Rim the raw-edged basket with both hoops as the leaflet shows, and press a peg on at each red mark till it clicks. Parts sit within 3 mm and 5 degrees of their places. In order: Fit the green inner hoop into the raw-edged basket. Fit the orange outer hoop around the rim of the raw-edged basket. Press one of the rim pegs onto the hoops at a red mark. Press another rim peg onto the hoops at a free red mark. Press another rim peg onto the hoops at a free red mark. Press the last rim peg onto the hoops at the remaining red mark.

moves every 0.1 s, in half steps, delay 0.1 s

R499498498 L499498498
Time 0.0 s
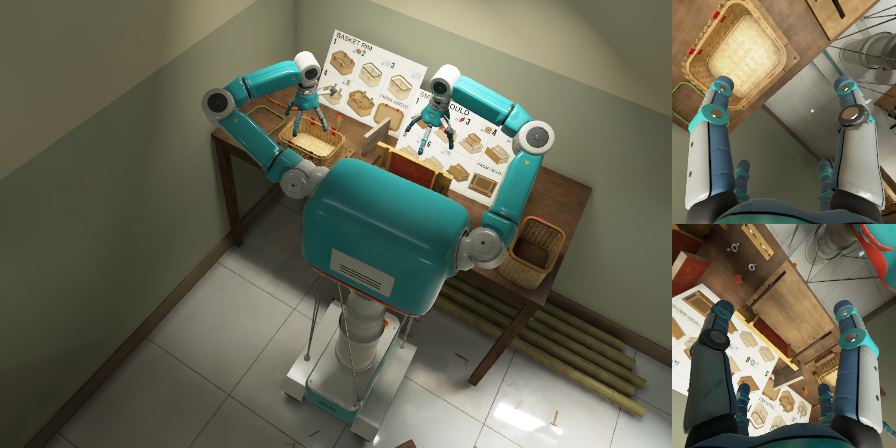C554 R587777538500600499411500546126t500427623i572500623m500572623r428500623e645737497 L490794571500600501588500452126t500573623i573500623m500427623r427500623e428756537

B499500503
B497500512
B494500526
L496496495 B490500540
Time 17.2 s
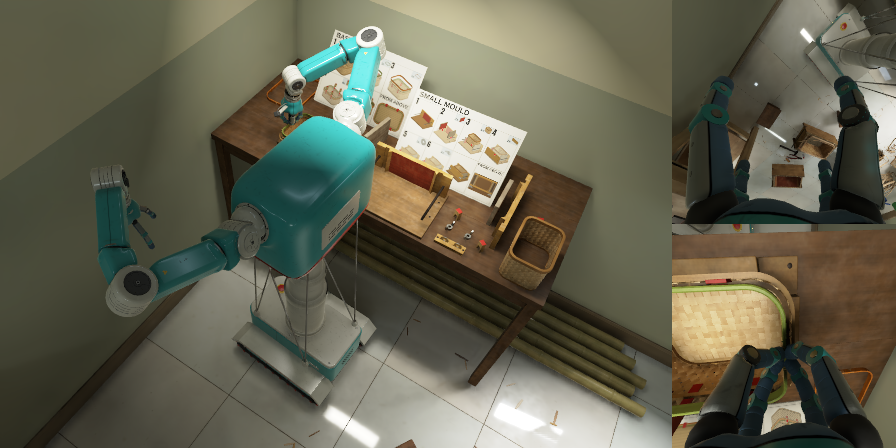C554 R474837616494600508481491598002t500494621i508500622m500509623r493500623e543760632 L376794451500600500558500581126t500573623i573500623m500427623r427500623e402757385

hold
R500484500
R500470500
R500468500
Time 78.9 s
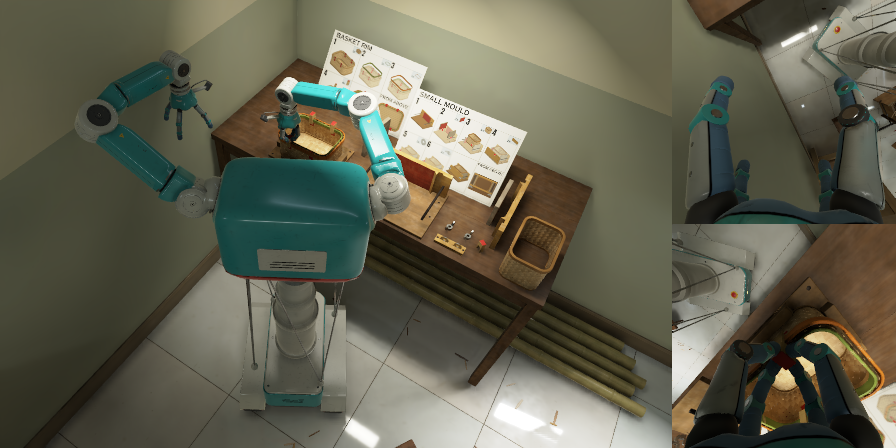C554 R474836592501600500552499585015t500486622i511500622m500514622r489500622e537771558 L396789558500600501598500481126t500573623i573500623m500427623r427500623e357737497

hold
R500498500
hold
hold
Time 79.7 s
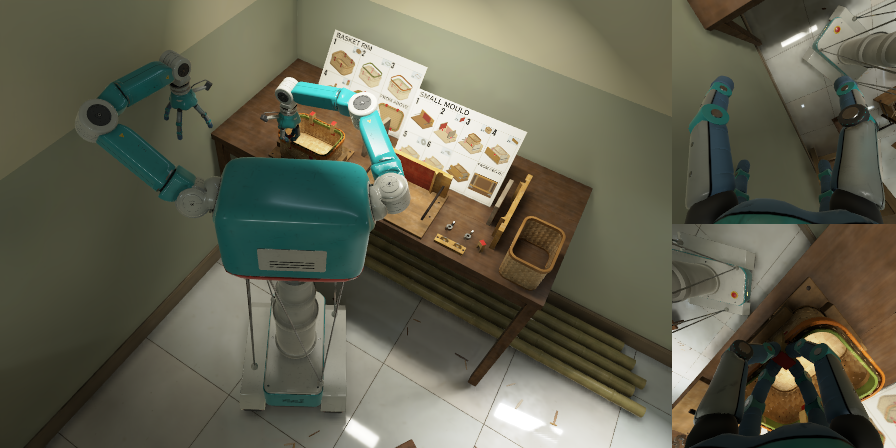C554 R474836592501600500552500585015t500486622i511500622m500514622r489500622e537771558 L396789558500600501598500481126t500573623i573500623m500427623r427500623e357737497

R500494498t500498500i501500500m500501500r499500500
Rt500498500i502500500m500502500r498500500
R500492498t500498499i502500499m500503499r497500499
R500486498t500494500i509500500m500506500r490500500
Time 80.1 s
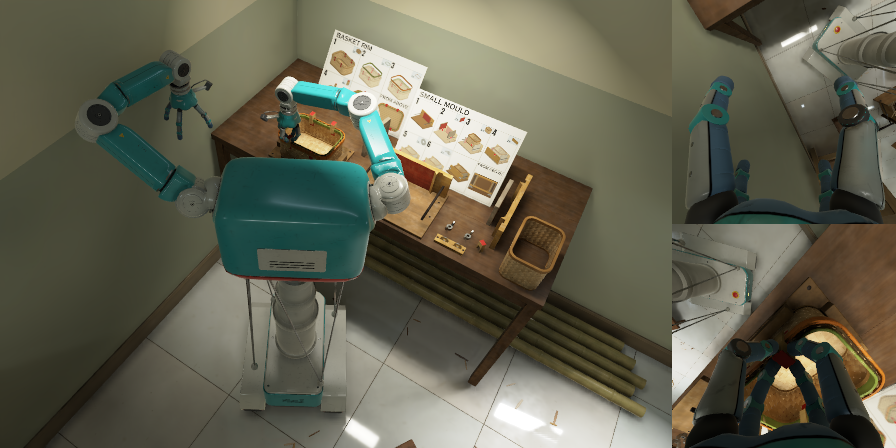C554 R474835592501600499552500585022t500482622i514500623m500517623r486500623e536771558 L396789558500600500598500481126t500573623i573500623m500427623r427500623e357737497

R500470498t500493501i510500500m500506500r490500500
R500458498t500496501i507500500
R500456498i503500500
R500464498
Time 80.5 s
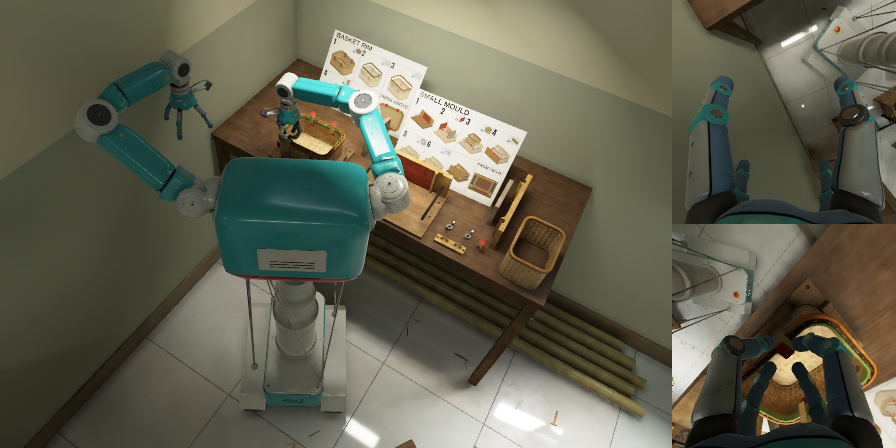C554 R474829592501600499552500585033t500476623i523500622m500523623r477500623e537767558 L396789558500600501598500481126t500573623i573500623m500427623r427500623e357737497

R498476500i501500501
hold
hold
hold
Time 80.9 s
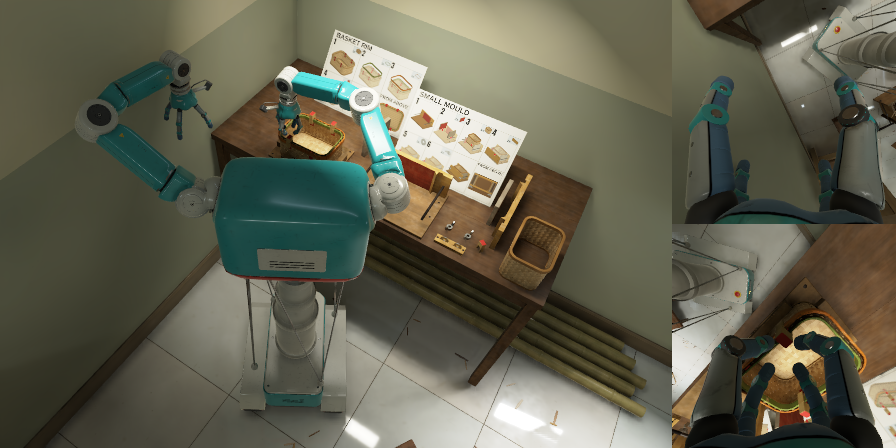C554 R474825592501600499552500585034t500476623i524500623m500523623r476500623e537766557 L396789558500600500598500481126t500573623i573500623m500427623r427500623e357737497

B500500495
B500500482
R502498498 B500500464
L502498498 B500499449
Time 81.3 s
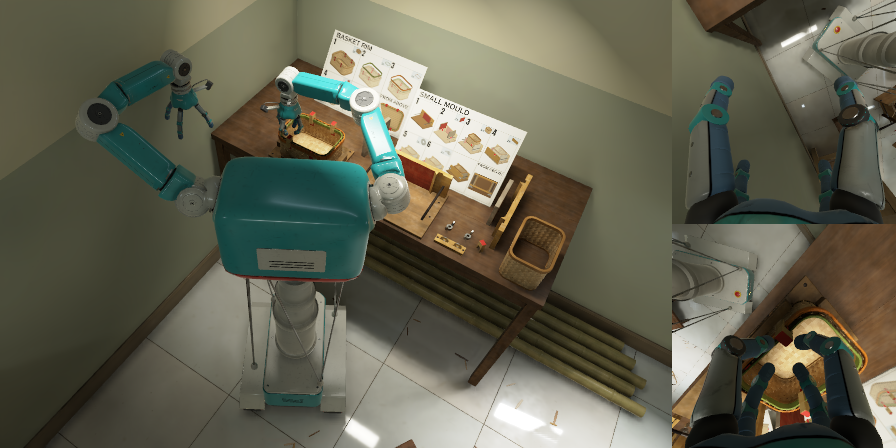C554 R476825593501600499554500584034t500476623i524500623m500523623r476500623e538766557 L397789560500600501598500479126t500573623i573500623m500427623r427500623e357737499

R504498501 L504498503 B500498442
B500496441
B500494450
B500492467
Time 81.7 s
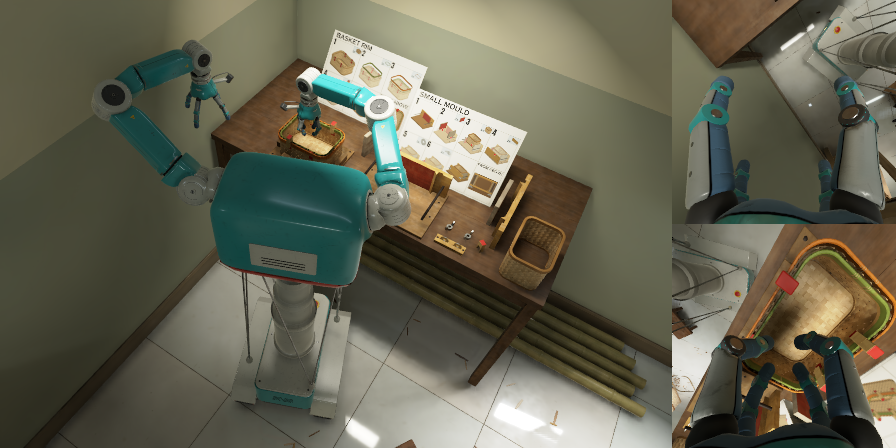C554 R494825593501600499566500575034t500476623i524500623m500523623r476500623e550766548 L411789573500600500593500464126t500573623i573500623m500427623r427500623e362737520

L498498498 B500491486
R496498498 L496498496
R496496496
hold
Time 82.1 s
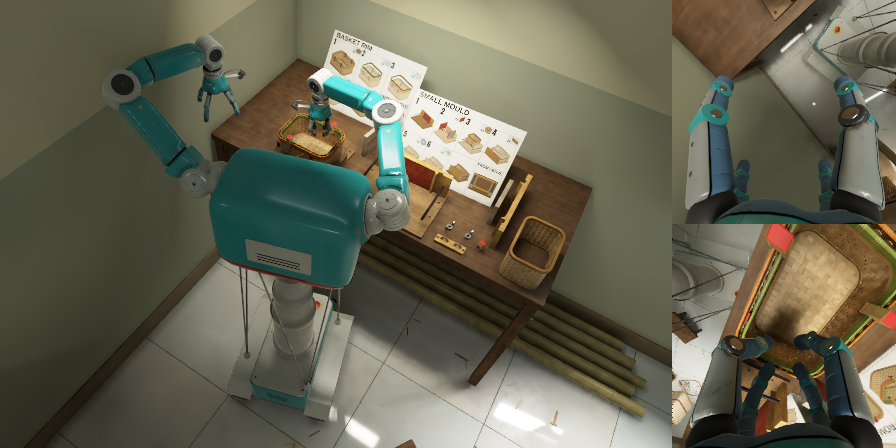C554 R501825593501600499571500570034t500476623i524500623m500523623r476500623e554766544 L417789579500600500591500458126t500573623i573500623m500427623r427500623e364737528

hold
hold
hold
hold
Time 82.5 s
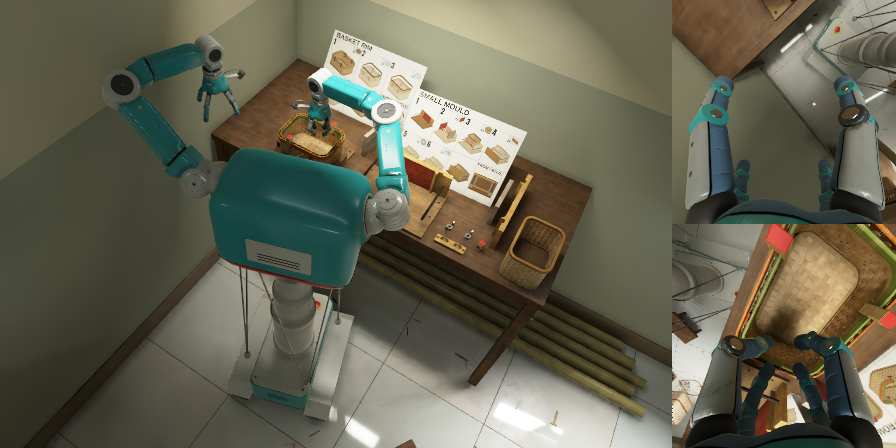C554 R501825593501600499571500570034t500476623i524500623m500523623r476500623e554766544 L417789579500600500591500458126t500573623i573500623m500427623r427500623e364737528

R519498489500498500500 B500500500
R543502482500494498500
R573504474500492496500
R588504462500490496500
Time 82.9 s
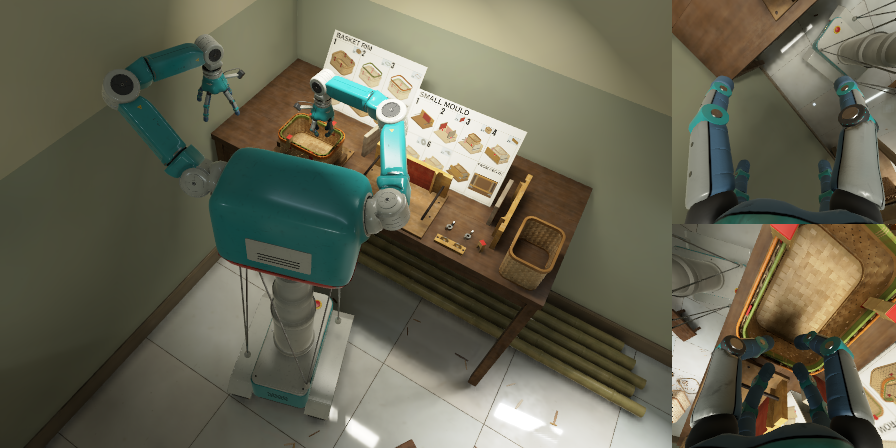C554 R507826592502600499569500573034t500476623i524500623m500523623r476500623e564765544 L417789580500600500591500458126t500573623i573500623m500427623r427500623e365737529

R598502453500488496500e601486477
R606506453500488494500e603484467
R608508451500488494500e600484459
R610508445498488494500
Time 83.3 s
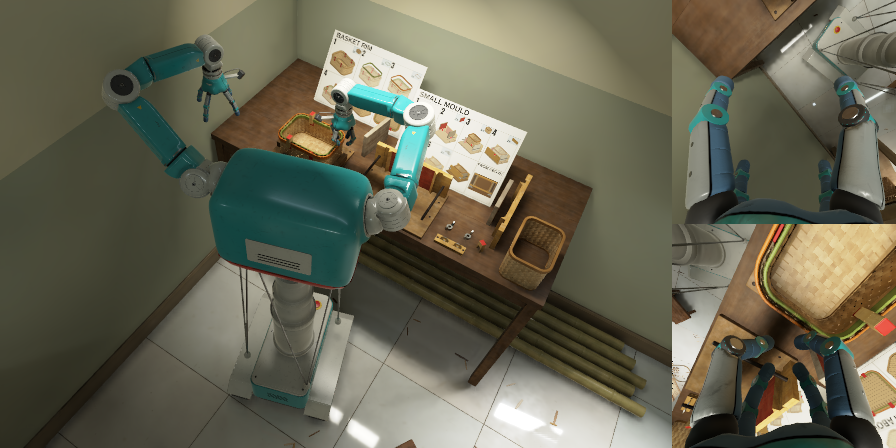C554 R529828581506600500562497578034t500476623i524500623m500523623r476500623e586761537 L417789579500600500591500458126t500573623i573500623m500427623r427500623e364737528

R605506443500488494500
R605506443500486494500
R603506441500486494500
R603508439500488494500
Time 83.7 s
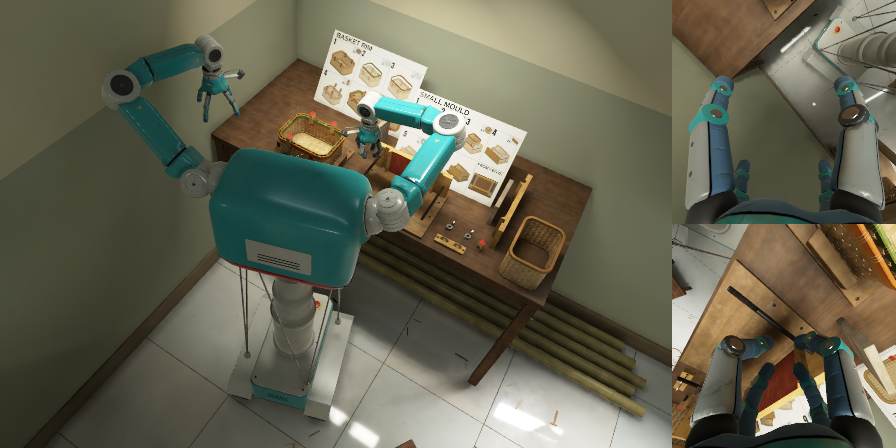C554 R552830569510600500554494584034t500476623i524500623m500523623r476500623e605761523 L417789579500600500591500458126t500573623i573500623m500427623r427500623e364737528

R601506437500488494500e572494421
R601506435500488494500e566490413
R599506435500486494500
R597508433500486494500
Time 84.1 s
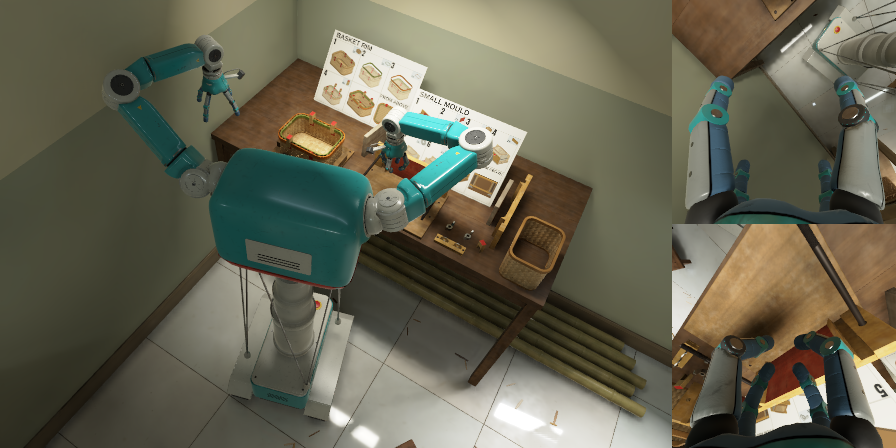C554 R571831557513599502547492588034t500476623i524500623m500523623r476500623e617759509 L417789579500600500591500458126t500573623i573500623m500427623r427500623e364737528

R597508431500488494500
R597506429502488494500
R597506427502488494500
R593506426502488496500
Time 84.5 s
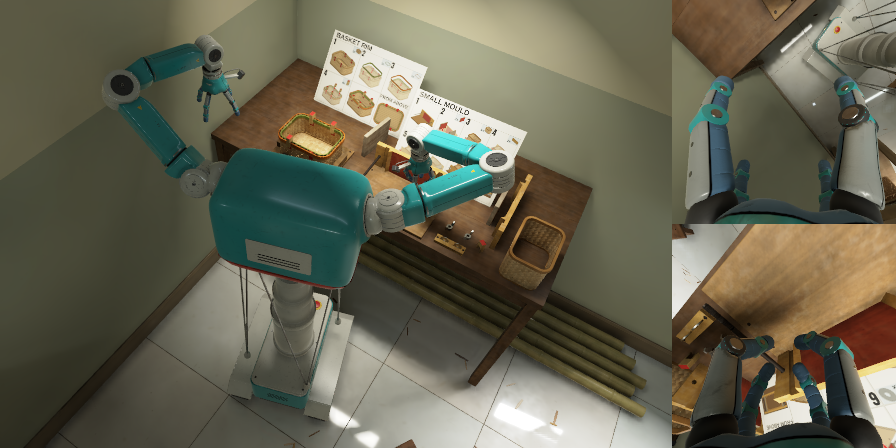C554 R593833543517598504538490592034t500476623i524500623m500523623r476500623e627759486 L417789579500600500591500458126t500573623i573500623m500427623r427500623e364737528

R593506424500486496500
R592506422500486494500
R590506422502488494500
R588508420502488494500 L500498500
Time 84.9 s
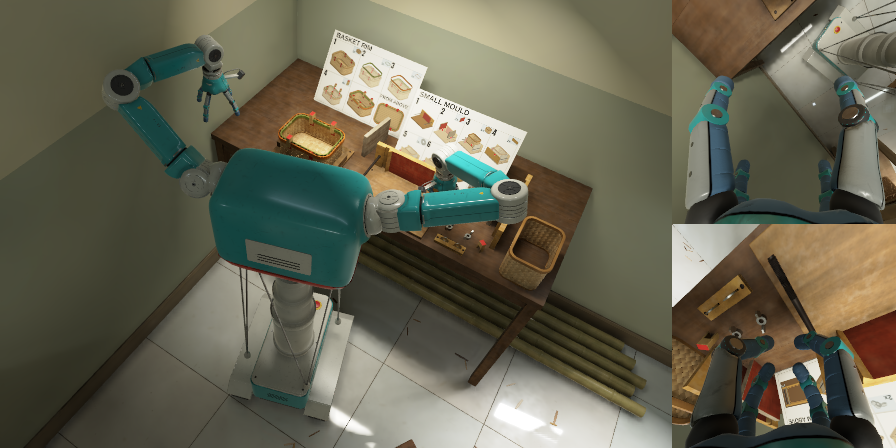C554 R615836524520598507527488596034t500476623i524500623m500523623r476500623e628758453 L417789579500600500591500458126t500573623i573500623m500427623r427500623e364737528

R586508418502486494500
R586508418502486494500e463496402
R578512422502488496500
R567518431502490496500
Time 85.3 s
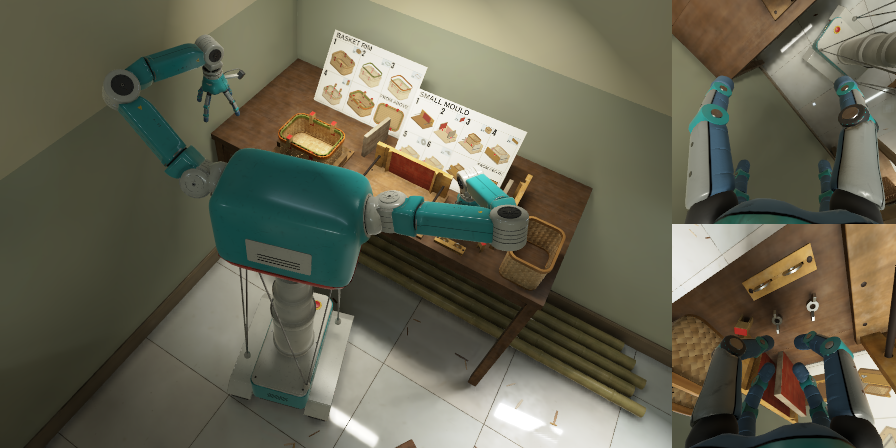C554 R634838507523597511517485597034t500476623i524500623m500523623r476500623e620757432 L417789579500600500591500458126t500573623i573500623m500427623r427500623e365737529

R546528452502492496500
R523534475502494498500
R508524492500496498500
R502508498
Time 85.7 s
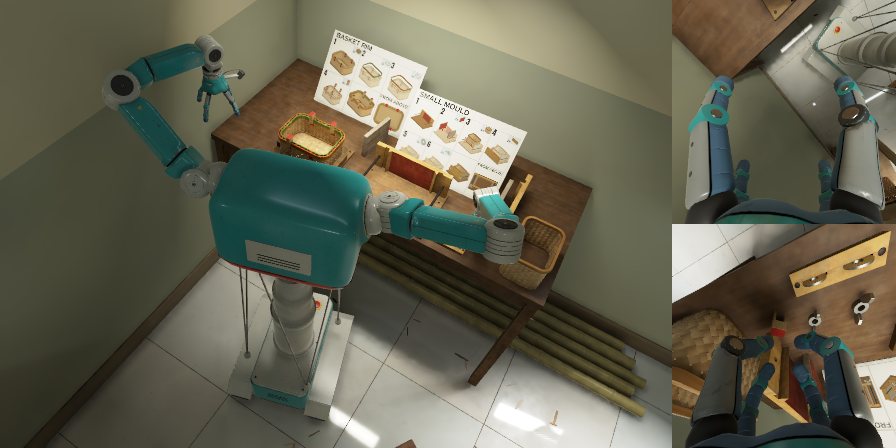C554 R642844498524596513512483598034t500476623i524500623m500523623r476500623e618756429 L417789579500600501591500458126t500573623i573500623m500427623r427500623e365737528

R500498500
hold
hold
L500498498
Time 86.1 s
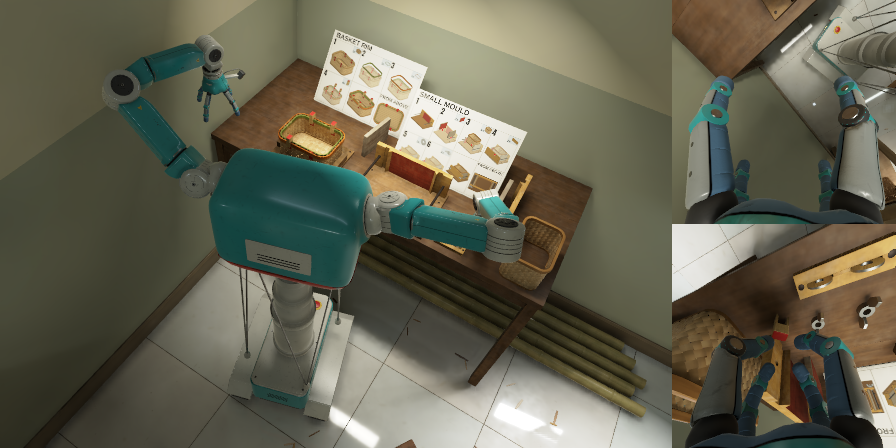C554 R642845498524596513511484598034t500476623i524500623m500523623r476500623e618756429 L417789579500600501591500458126t500573623i573500623m500427623r427500623e365737529

R500498502
hold
hold
R500496500
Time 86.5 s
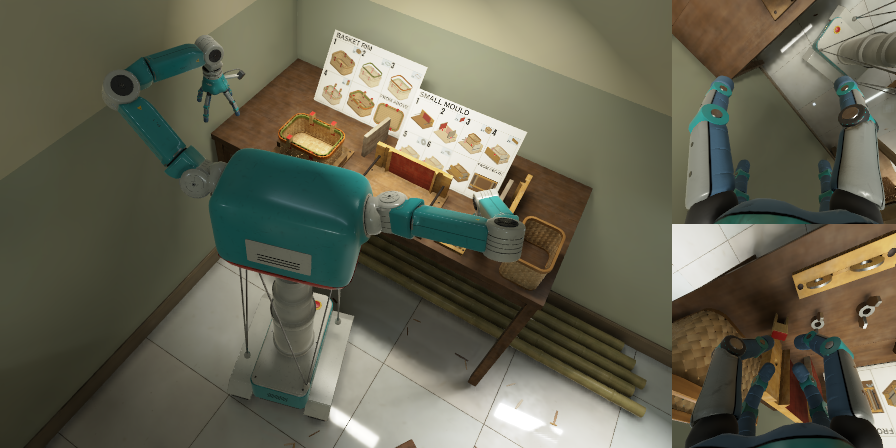C554 R642845498524596513511484598034t500476623i524500623m500523623r476500623e618756430 L417789578500600501591500458126t500573623i573500623m500427623r427500623e365737529

hold
hold
R508512500500498500500
R516528499
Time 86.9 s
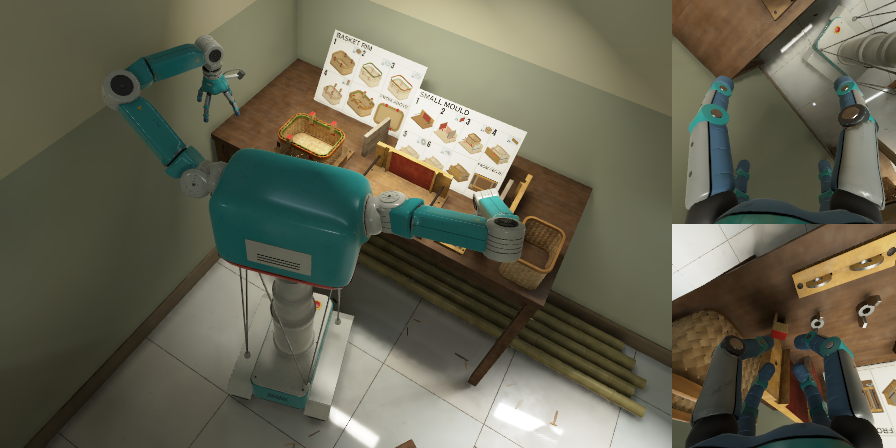C554 R642845498524596513511484598034t500476623i524500623m500523623r476500623e618756430 L417789578500600501591500458126t500573623i573500623m500427623r427500623e365737529

R514540499
R510544498500498500500
R504540498
R500528500t500504500i495500500m500497500r504500500
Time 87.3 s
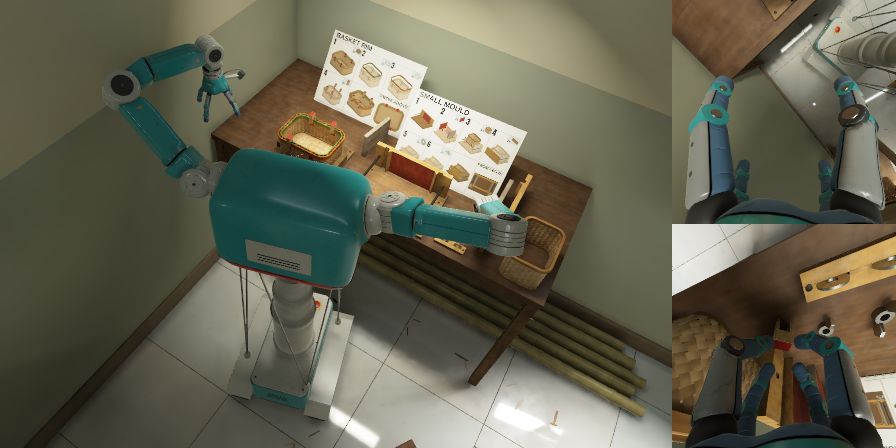C554 R645854498524596513509484598034t500476623i524500623m500523623r476500623e622757436 L417789579500600501591500458126t500573623i573500623m500427623r427500623e365737529

R500516500m500496500r505500500
Rt500504500i494500500m500496500r505500500
Rt500504500i494500500m500496500r505500500
Rt500504500i494500500m500496500r505500500
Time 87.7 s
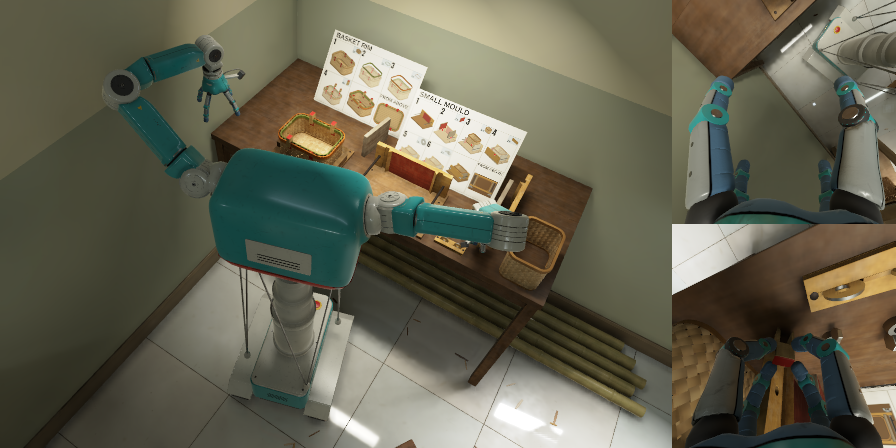C554 R645857498524596513509484598027t500480623i520500623m500520623r480500623e623758437 L417789579500600501591500458126t500573623i573500623m500427623r427500623e365737529

Rt500505500i494500500m500496500r505500500
R500498500t500505500i494500500m500495500r505500500
Rt500499500i494500500m500501500r506500500
Rt500501499i497500499m500498499r502500499
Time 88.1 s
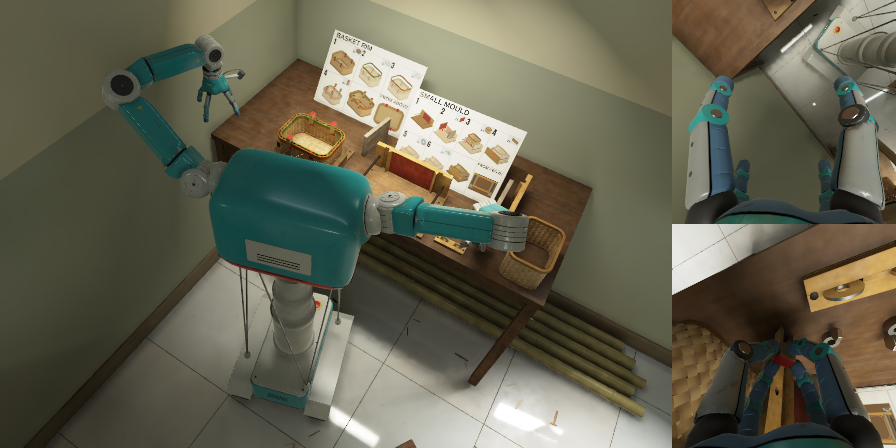C554 R645857498524596513509484598021t500484624i513500624m500518624r484500624e623758437 L417789579500600501591500458126t500573623i573500623m500427623r427500623e365737529

Rt500517490i477500484m500476485r523500485
Rt500531478i461500463m500459466r539500464
Rt500533473i459500454m500457458r542500456
Ri460500456m500458460r541500458
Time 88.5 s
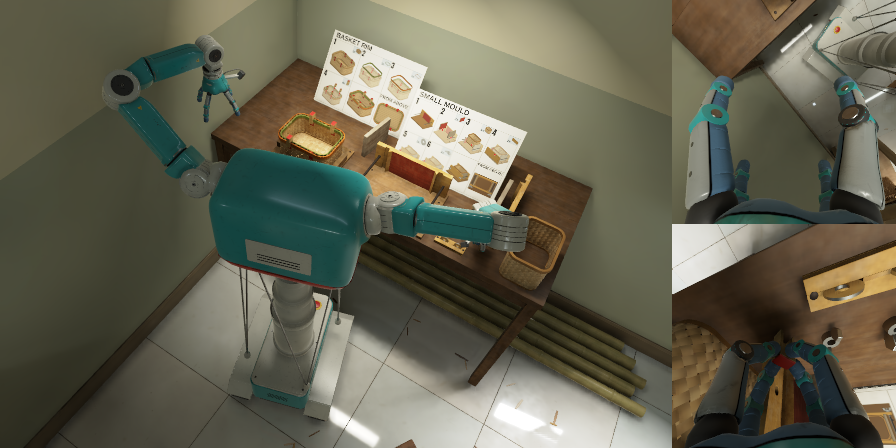C554 R645857498524596513509484598017t500486622i510500623m500516622r487500622e623758437 L417789579500600500591500458126t500573623i573500623m500427623r427500623e365737529

Rt500532473i460500456m500458459r541500458
Rt500532472i459500454m500457457r541500456
Rt500533471i459500452m500457455r542500454
R500490498i458500451m500456454r542500453
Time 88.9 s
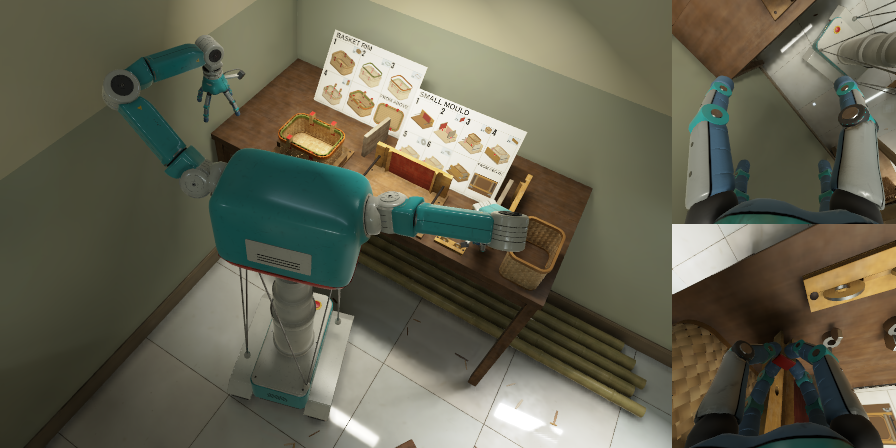C554 R645857498524596513509484598016t500487622i510500622m500515622r487500622e623758437 L417789579500600500591500458126t500573623i573500623m500427623r427500623e365737529

R500482498t500534470i458500450m500456453r542500452
R500472500t500534469i458500448m500456452r543500451
R498462498t500535468i458500447m500456451r543500450
R488448493e480498461
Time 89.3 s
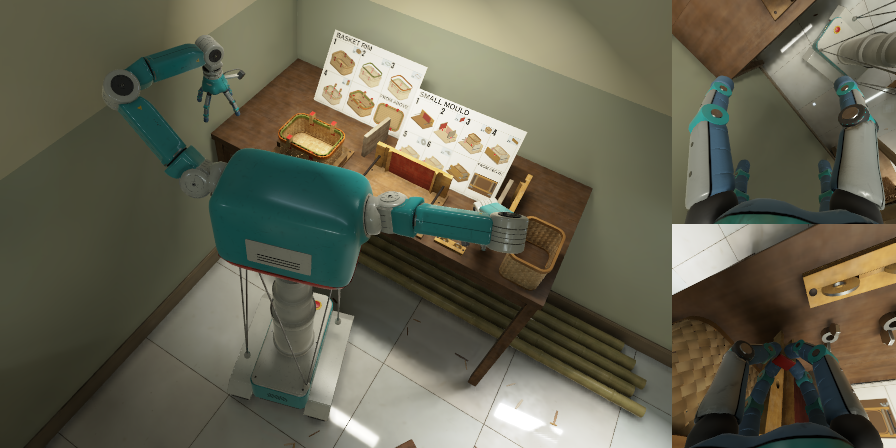C554 R645854498524596513509484598016t500487622i510500622m500515622r488500622e622757435 L417789579500600501591500458126t500573623i573500623m500427623r427500623e365737529

R475438489e474500451
R468434508500504502500
R463440532498506502500
R447458561498508502500
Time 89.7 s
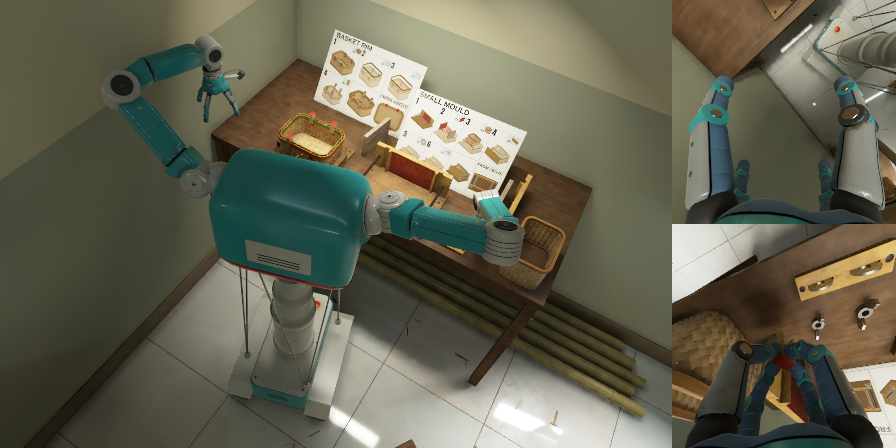C554 R641842498524596513511484598016t500487622i510500622m500515622r488500622e617756427 L417789578500600501591500458126t500573623i573500623m500427623r427500623e365737529

R430476579498510502500
R420486588500510502500
R416488586500510504500
R412486582500510504500
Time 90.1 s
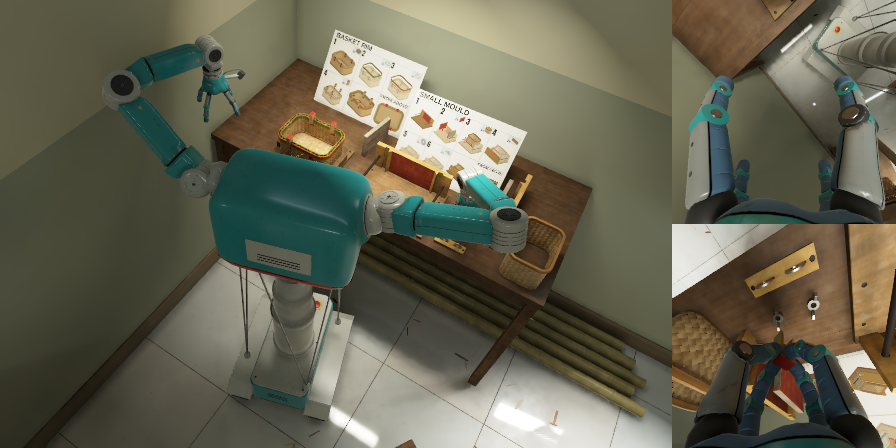C554 R625836516523597510518485597016t500487622i510500622m500515622r488500622e626758446 L417789579500600501591500458126t500573623i573500623m500427623r427500623e365737529

R412486578500510504500
R410486576500510502500e512502622
R406486575500510502500e498498630
R403486571500510504500
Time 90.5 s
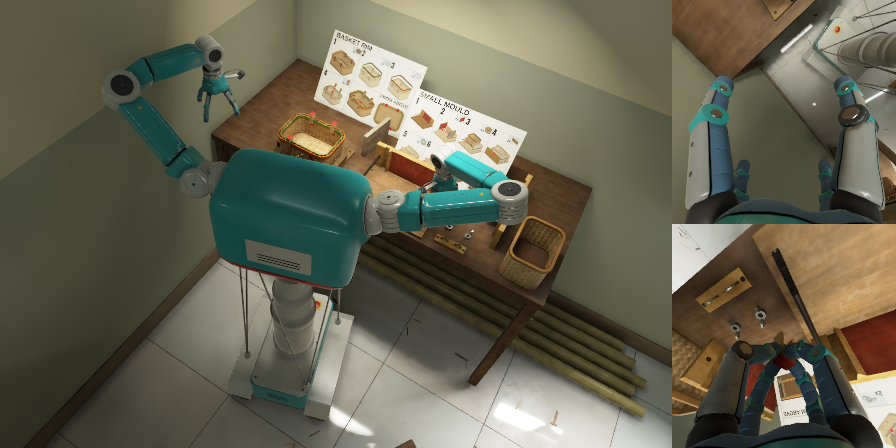C554 R606833533522597508525486596016t500487622i510500622m500515622r488500622e629758473 L417789579500600501591500458126t500573623i573500623m500427623r427500623e364737529

R403486567498510504500
R401486565500510504500
R397486563500510504500
R395486559500510504500e443496611
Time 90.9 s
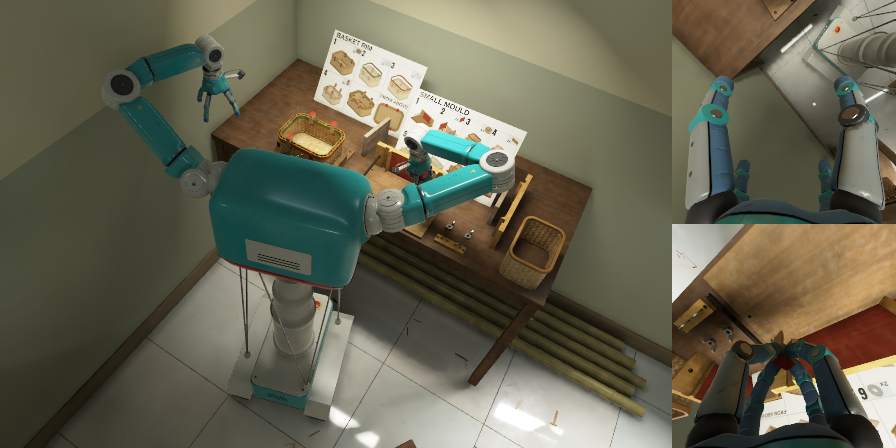C554 R584830548520598506533487594016t500487622i510500622m500515622r488500622e623759499 L417789579500600501591500458126t500573623i573500623m500427623r427500623e364737529

R395484555500508502500
R392484551500508502500
R392486547500510504500
R392486543500510504500
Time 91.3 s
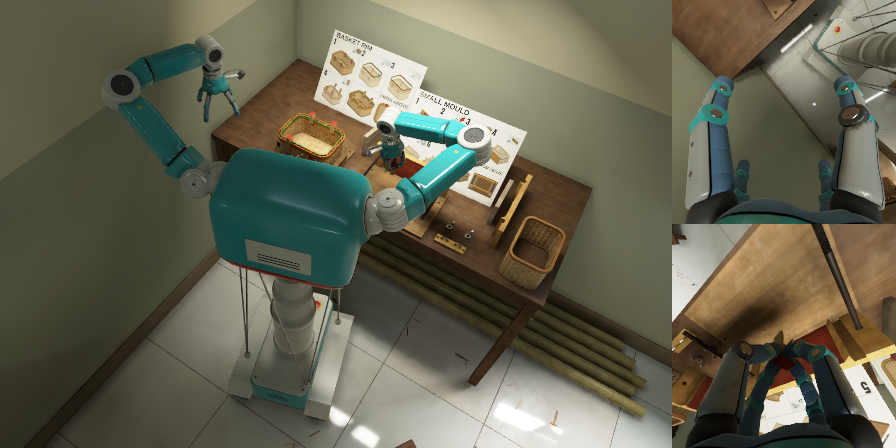C554 R564828558519598504539488592016t500487622i510500622m500515622r488500622e612758515 L417789579500600501591500458126t500573623i573500623m500427623r427500623e365737529

R390486541500510504500e411498572
R386486540500510504500e407496565
R388484535502510504500
R385486532502508502500
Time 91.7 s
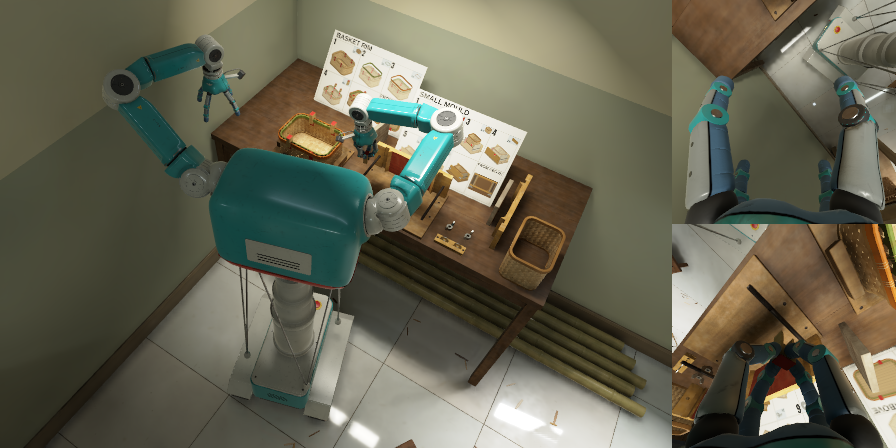C554 R541826568517599502546490588016t500487622i510500622m500515622r488500622e593758531 L417789579500600501591500458126t500573623i573500623m500427623r427500623e365737529

R385486528500508502500
R383486526500510504500
R385486524502510504500
R395494519502508504500e399502515
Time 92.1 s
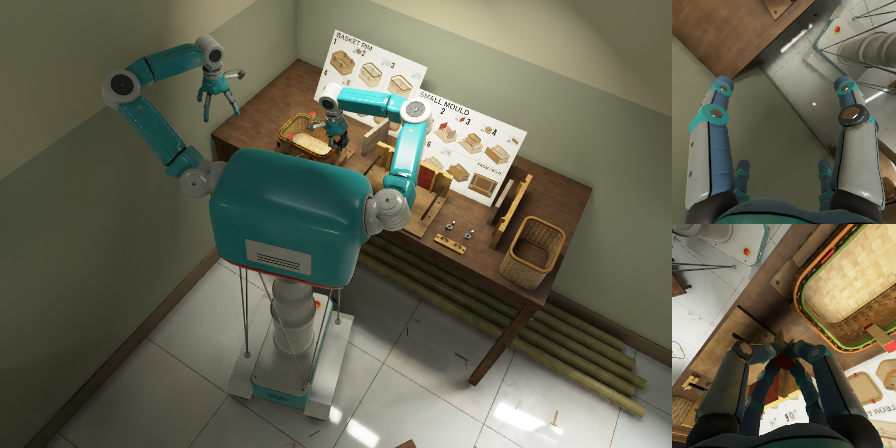C554 R512823575515599501553491584016t500487622i510500622m500515622r488500622e566760542 L417789579500600500591500458126t500573623i573500623m500427623r427500623e365737529

R405502515500508502500
R434516509500506502500
R464528504502504502500
R488522501
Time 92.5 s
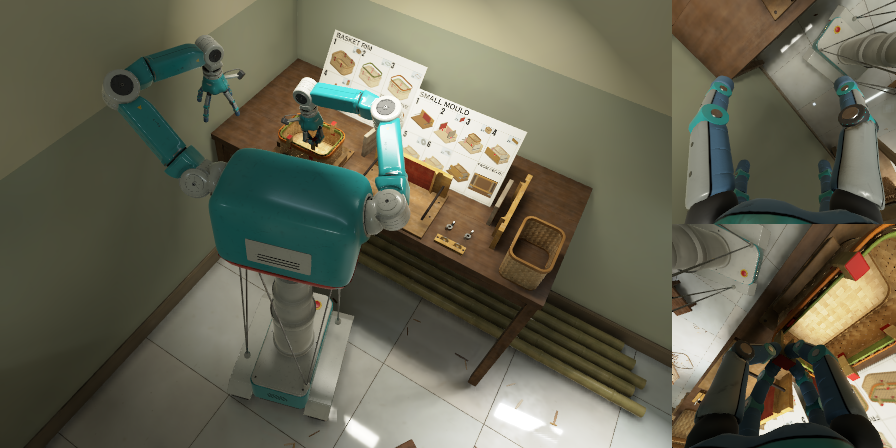C554 R496824578514599500557492582016t500487622i510500622m500515622r488500622e552762544 L417789579500600501591500458126t500573623i573500623m500427623r427500623e365737529

hold
hold
hold
hold
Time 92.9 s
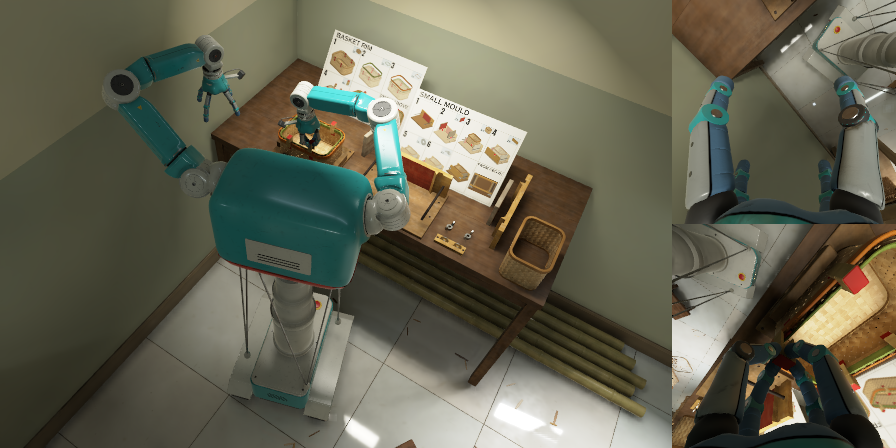C554 R494827579514599501558491581016t500487622i510500622m500515622r488500622e550764544 L417789579500600500591500458126t500573623i573500623m500427623r427500623e365737529

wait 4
R500500498
R500504500500498500500
R500506504500496500500
R500508504502496500500
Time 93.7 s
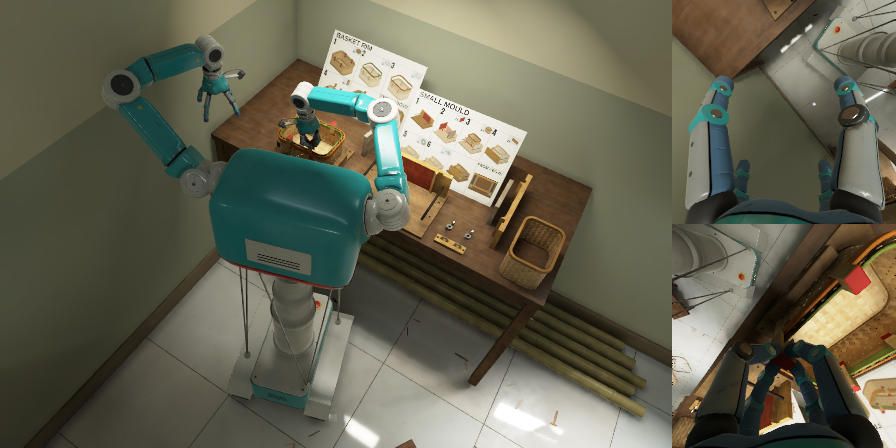C554 R494828579513599501557491581016t500487622i510500622m500515622r488500622e550764544 L417789579500600500591500458126t500573623i573500623m500427623r427500623e365737529

R500508502502496500500
R500508500
R500508500
R500510498
